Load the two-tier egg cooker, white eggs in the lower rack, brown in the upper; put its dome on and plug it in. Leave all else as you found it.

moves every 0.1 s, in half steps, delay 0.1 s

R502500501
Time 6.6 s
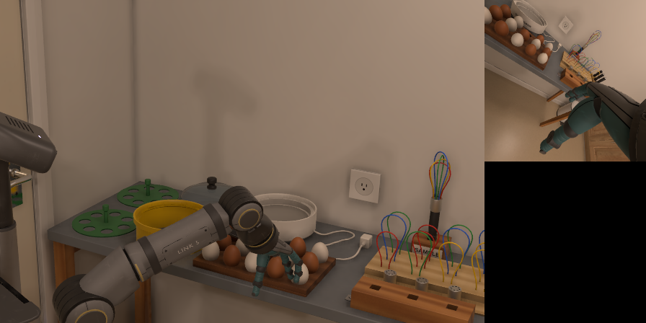C519 R522676576500600500575500566081t513490603i518589604m503590605e439664531

R502498501
R502492501e500492500
R502482501e500482500
R502472501e500472500
R502464501e500462500
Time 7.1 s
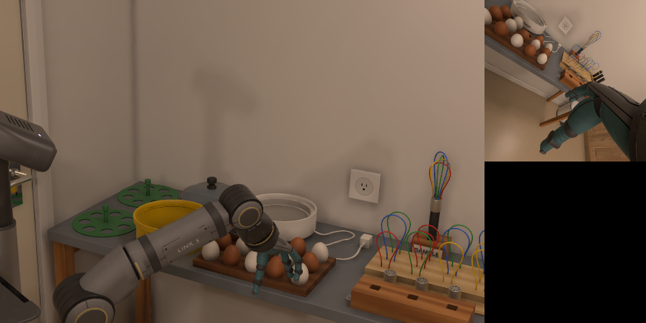C519 R522674576500600500575500566081t513490603i518589604m503590605e439662531

R502456501e500454500
R502448501e500448500
R503440499e503446504
R503438499e503448504
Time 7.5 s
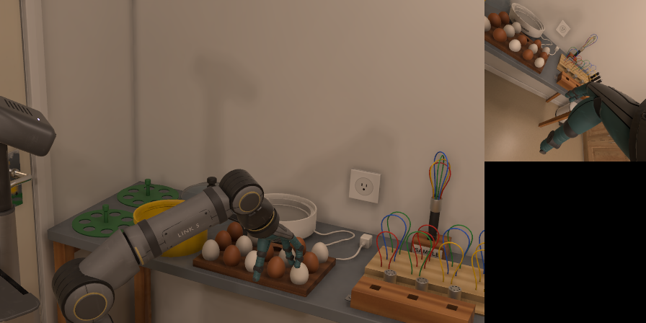C519 R522665576500600500575500566081t513490603i518589604m503590605e440653531

R502442501e503450504
R500448500e500452500
R500450500e500452500
R502452501e498452499
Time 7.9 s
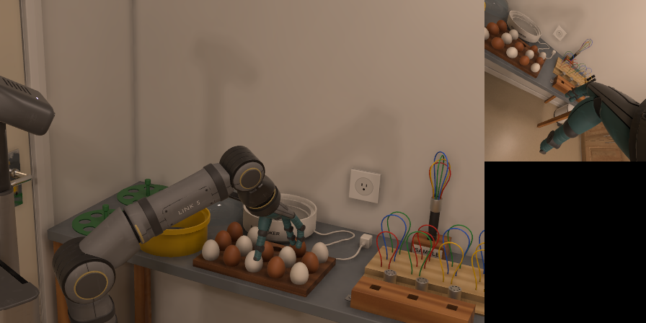C519 R522655576500600500575500566081t513490603i518589604m503590605e440644531

R502452501e500450500
R502454501e498450499
R502450501e500450500
R502450501e500450500
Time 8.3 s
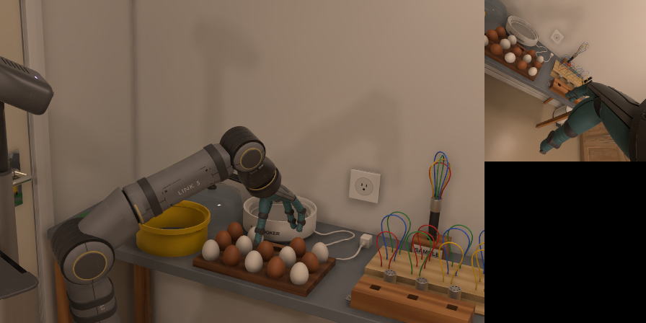C519 R521646576500600500575500566081t513490603i518589604m503590605e440635531

R502450501e501450498
R502450501e500450500
R502450501e500450500
R502448501e500450500
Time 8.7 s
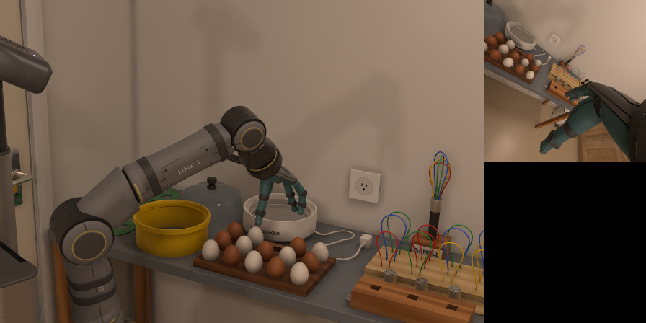C519 R521637576500600500575500566081t513490603i518589604m503590605e440626531

R502450501e500450500
R503452499e498450499
R503452499e500450500
R502450501e500450500
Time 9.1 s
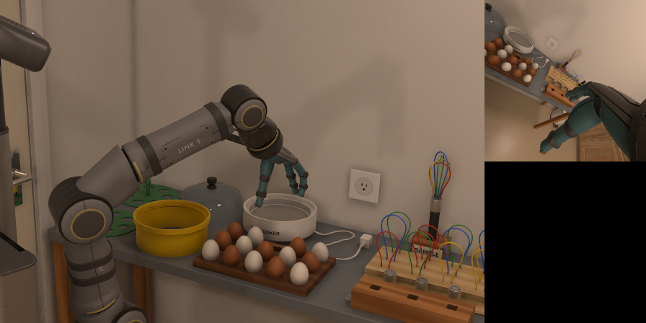C519 R522628576500600500575500566081t513490603i518589604m503590605e440617531

R502450501e500450500
R502452501e500450500
R502452501e498450499
R502450501e500450500
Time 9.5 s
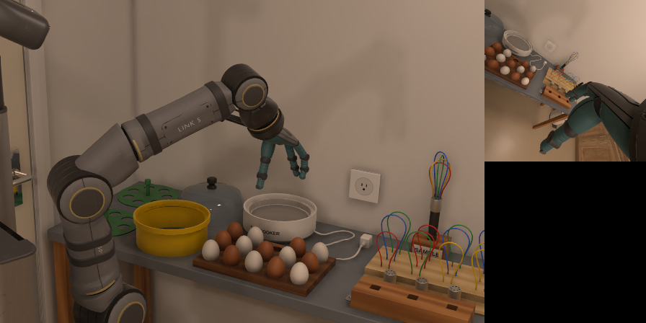C519 R522619576500600500575500566081t513490603i518589604m503590605e440608531

R502448501e500450500
R502450501e500450500
R502450501e500450500
R502450501e500450500
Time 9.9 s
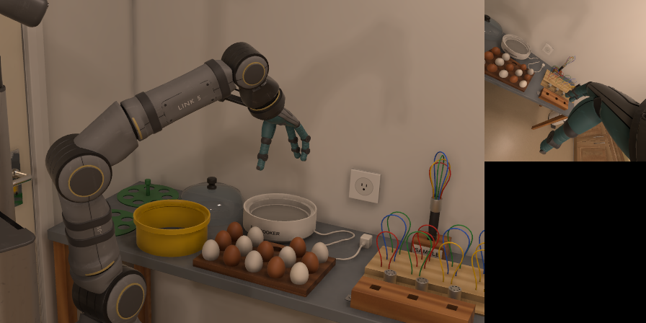C519 R521610576500600500575500566081t513490603i518589604m503590605e440599531

R502450501e500450500
R503454499e499450497
R503462499e496452494
R502472501e495462496
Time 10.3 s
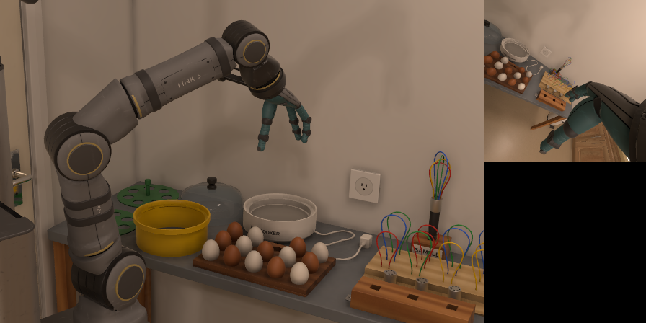C519 R521602576500600500575500566081t513490603i518589604m503590605e440590531

R502482501e496476498
hold
hold
hold
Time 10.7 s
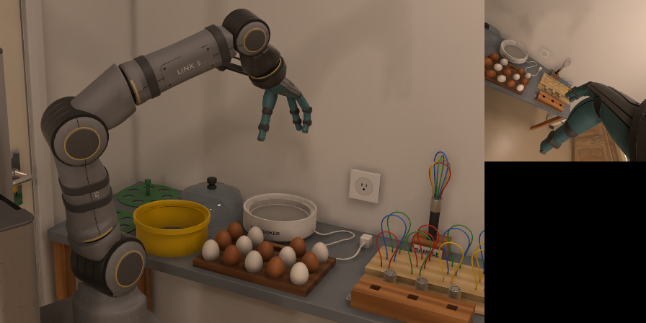C519 R521599576500600500575500566081t513490603i518589604m503590605e439587530

B501501501
B505505504
B512512511
B521520519
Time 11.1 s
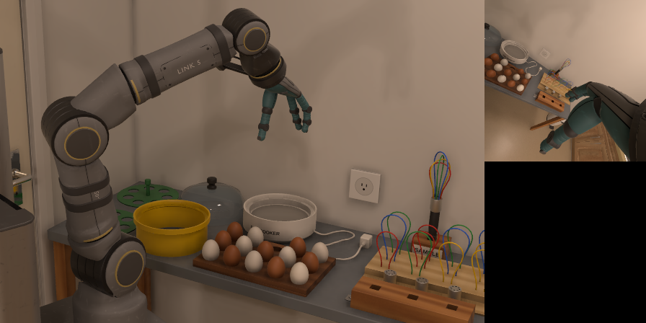C519 R521599577500600500574500567081t513490603i518589604m503590605e439587533

B529528526
B536535532
B541542537
B546546541
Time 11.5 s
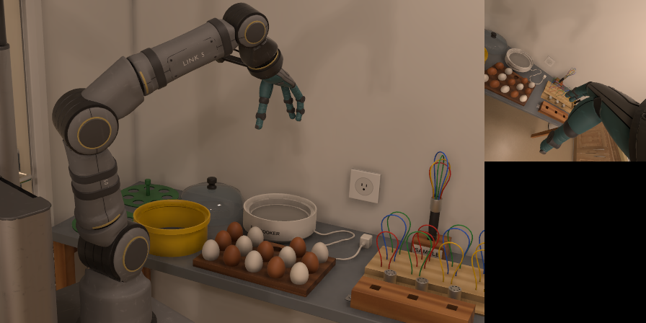C519 R519599602500600500569500573081t513490603i518589604m503590605e441587553

B548549544
B549550545
B549550545
B547547543
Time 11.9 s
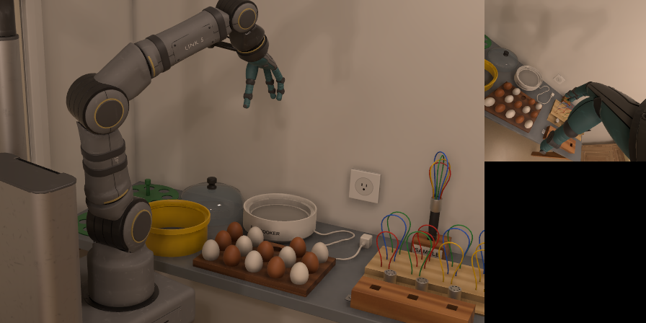C519 R511599640500600500559500581081t513490603i518589604m503590605e439587582

B544544540
B539539535
B533533529
B525525523
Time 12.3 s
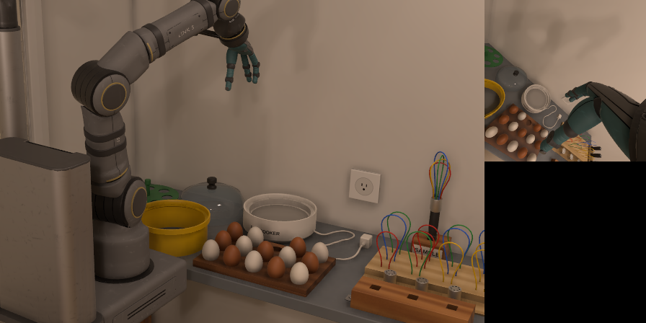C519 R500599673500600500550500587081t513490603i518589604m503590605e436587605

B517517516
B509508508
hold
hold
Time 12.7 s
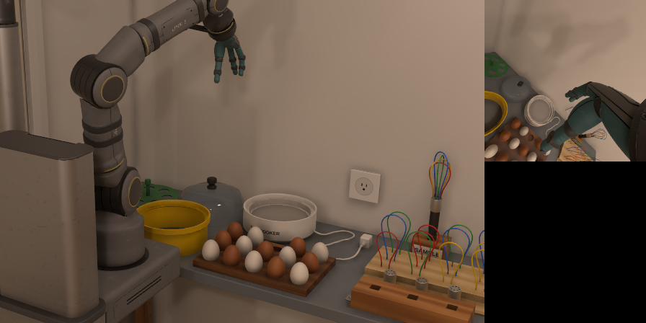C519 R495599684500600500547500589081t513490603i518589604m503590605e434587612

hold
hold
hold
hold
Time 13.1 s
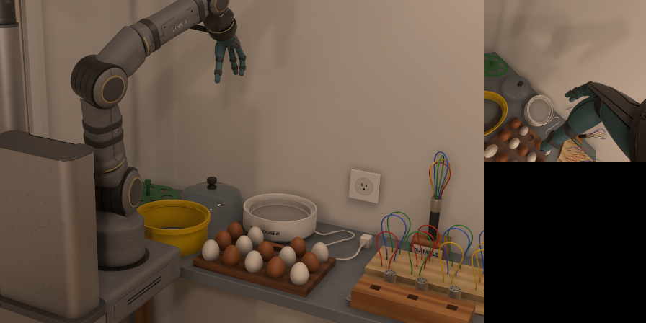C519 R495599683500600500547500588081t513490603i518589604m503590605e434587612

hold
E490512
E468537
E444565
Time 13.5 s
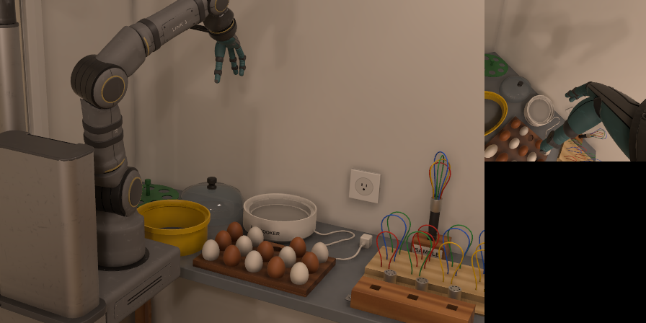C519 R495599683500600500547500588081t513490603i518589604m503590605e434587612

E431581
E436574
E458549
hold
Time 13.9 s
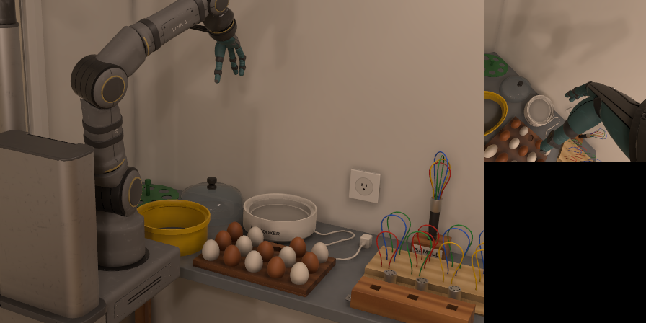C519 R495599683500600500547500588081t513490603i518589604m503590605e434587612

hold
hold
hold
hold
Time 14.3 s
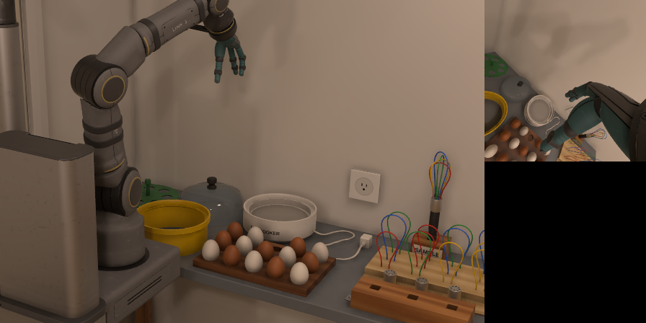C519 R495599683500600500547500588081t513490603i518589604m503590605e434587612

hold
R500496530t500504501i500497501m500496500
R500490561t500509501i500491501m500491500
R499488598t500511501i500489501m500488500
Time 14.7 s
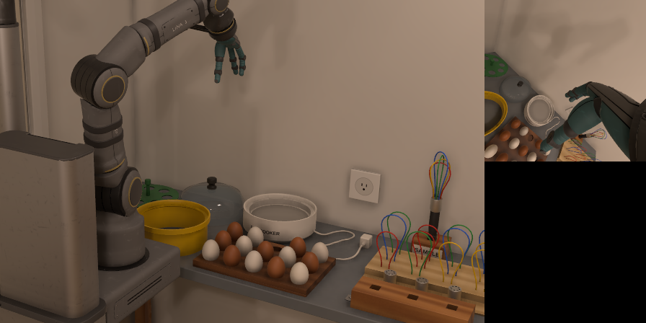C519 R495598685500600500547500588081t513492604i518587605m503588605e435586615

R498490618t500513500i500488500m500488500
R492498629t500511500i500490500m500488500
R484506631t500511500i500489500m500488500
R476518629i500489500m500488500
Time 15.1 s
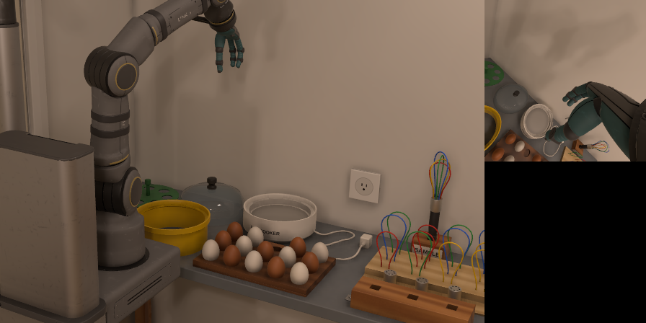C519 R494597706500600499547500588054t513506605i518573606m503573605e440585630

R471528625t500505500i500496500m500495500
R465540619t500504500i500495500m500496500
R458552611m500498500
R451564603t500504500
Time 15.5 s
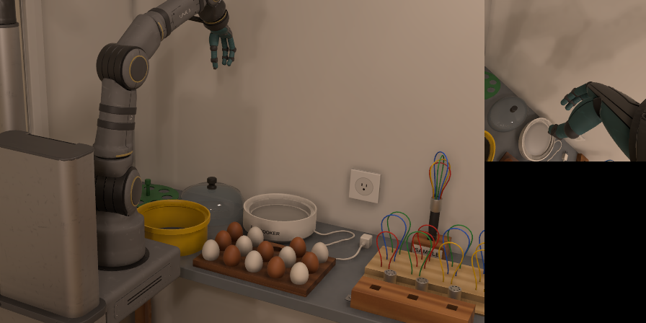C519 R489602728500600499547501588039t513513605i518564606m503564605e442586643

R447574594t500504499i500497499m500498499
R443582583t501511498i500492498m500496499
R442588573t500501500i500501500m500500501
R438596563m500501501
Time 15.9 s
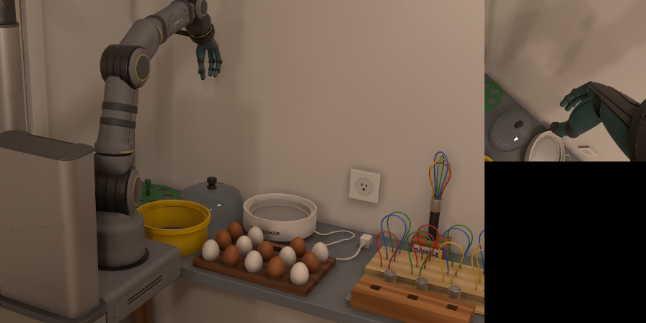C519 R479616745500600500547500588027t513520604i518558604m504561605e441588650

R437598557i500504501
R435602552
R435600552
R436602550t500499500
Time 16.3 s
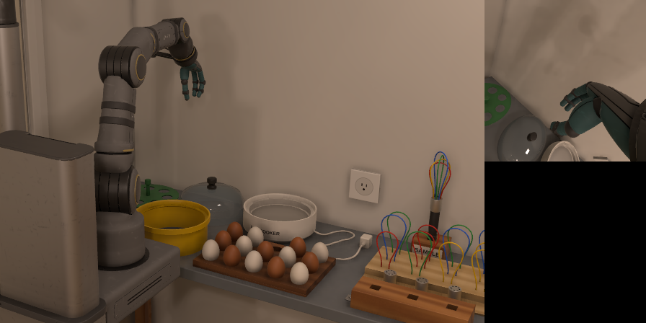C519 R467634755500600500547500588033t513517604i518562605m503562606e438590655

R435600552
R436602550500498500500
R436602550
R436602550
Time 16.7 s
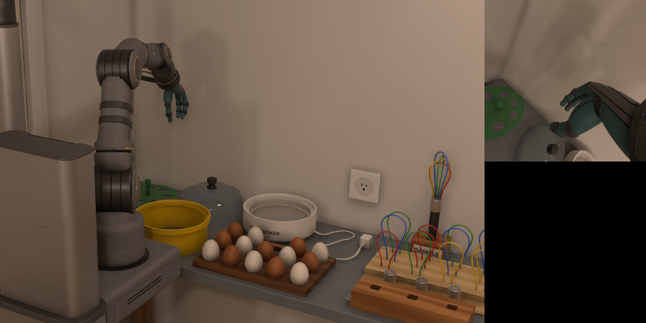C519 R455652764500600499546500589034t513516604i518562605m503563606e435594664

R436600550502500501500
R437602548
R439604547
R448610540
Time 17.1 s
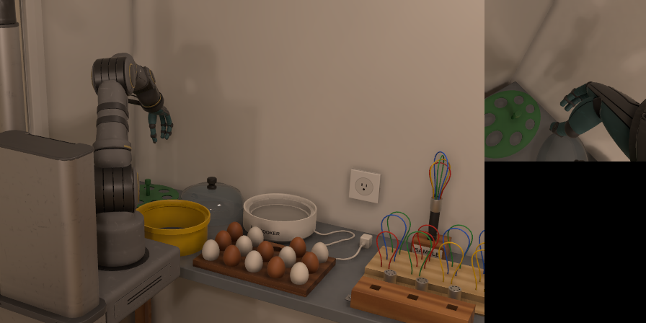C519 R443670773500600500546500589034t513516604i518562605m503563606e429603675

R461612532
R477600518
R489578508
R499544502
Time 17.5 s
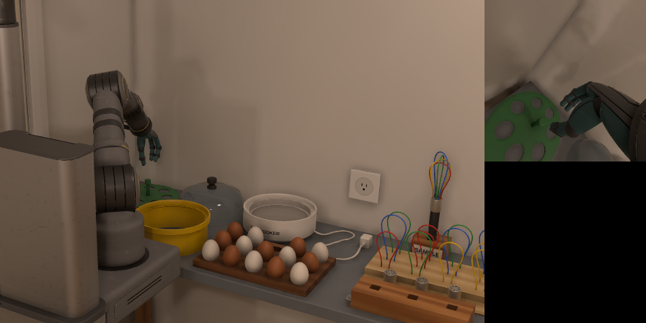C519 R436690779500600500546500589034t513516604i518562605m503563606e425612682

R503518499
hold
hold
hold
